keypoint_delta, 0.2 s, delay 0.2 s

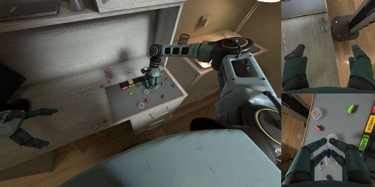R 60 501 378, -14 89 -44, -61 28 74, 4, tips 19 -10 131, 19 10 131, -19 11 132, -19 -9 131. L -382 397 92, 41 91 9, 21 1 -98, 112, tips 19 66 131, 19 -66 131, -19 -66 131, -19 66 131. Base. Head -22 57. Camera 561, 0 84 54, 100 0 0

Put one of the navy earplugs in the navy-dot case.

R469512520538469461545477450i500500500m500496499r500503499 L500500499500500501500499501 B500500500
